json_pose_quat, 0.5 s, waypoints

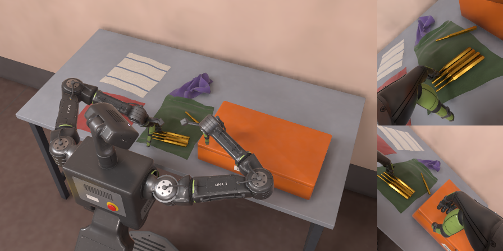R 413 -220 179, 0 3 -100, 98 21 0, 36, tips 15 21 124, 21 73 125, 4 72 126, -12 73 121, -27 75 109. L 428 61 34, -18 -7 -98, -98 -3 18, 96, tips 15 12 123, 21 -106 124, 4 -106 126, -12 -107 122, -27 -102 103. Base. Camera -691 -660 1562, 61 29 -74, 41 -91 -2
{"right": {"position": [0.413, -0.220, 0.179], "rotation": [0.012, -0.628, -0.778, -0.012], "gripper": 0.036, "thumb": [0.015, 0.021, 0.124], "index": [0.021, 0.073, 0.125], "middle": [0.004, 0.072, 0.126], "ring": [-0.012, 0.073, 0.121], "little": [-0.027, 0.075, 0.109]}, "left": {"position": [0.428, 0.061, 0.034], "rotation": [0.088, 0.716, -0.691, -0.039], "gripper": 0.096, "thumb": [0.015, 0.012, 0.123], "index": [0.021, -0.106, 0.124], "middle": [0.004, -0.106, 0.126], "ring": [-0.012, -0.107, 0.122], "little": [-0.027, -0.102, 0.103]}, "base": [0.000, 0.000, 0.000]}

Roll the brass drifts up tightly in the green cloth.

{"right": {"position": [0.412, -0.220, 0.179], "middle": [0.004, 0.072, 0.125], "little": [-0.027, 0.074, 0.109]}, "left": {"position": [0.443, 0.060, 0.028], "middle": [0.004, -0.106, 0.125], "ring": [-0.012, -0.106, 0.121], "little": [-0.028, -0.105, 0.102]}}
